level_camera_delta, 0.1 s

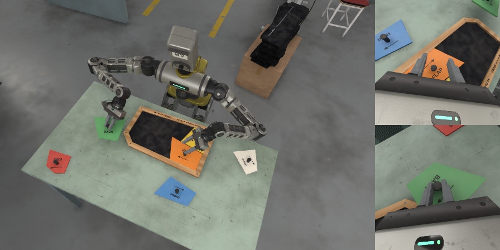R -354 1200 716, -42 72 -55, -80 0 60, 21. L 72 1177 590, -73 67 -15, -20 0 98, 50. Base. Camera 1293, 6 85 52, 100 -7 0

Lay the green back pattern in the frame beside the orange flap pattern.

R510498483500481500479 L500500500500500500500 B500500500
